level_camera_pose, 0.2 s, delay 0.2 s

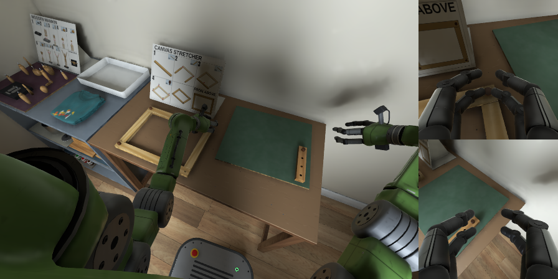R 518 532 425, -27 71 65, 92 0 38, 46, tips 18 -31 147, 18 31 146, -18 31 146, -18 -31 146. L 6 671 592, 46 66 60, 79 0 -61, 22, tips 18 19 146, 18 -19 146, -18 -12 144, -18 13 144. Base. Head 18 54. Camera 726, 0 81 59, 100 0 0
R629633356473571565592500538046t500500500i500500500m500500500r500500500 L502668398546566560579500439022t500500500i500500500m500500500r500500500 B500500500 E500500

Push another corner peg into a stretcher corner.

R629633356473571565592500538045 L501668398546566560579500439022m500514494r500485494 E499500
